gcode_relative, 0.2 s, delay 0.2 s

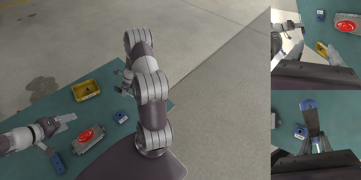R 411 -320 133, 8 24 -97, 50 -85 -17, 27. L 355 25 307, 18 -69 -70, 20 72 -66, 70. Base. Camera -3 -49 861, 43 -38 -82, -66 -75 0

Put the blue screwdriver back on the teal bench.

T1 G91 G1 X2.8 Y-22.7 Z-33.3 A-4.6 B1.9 C-10.6 S16.6
T2 G91 G1 X0.0 Y-0.4 Z0.0
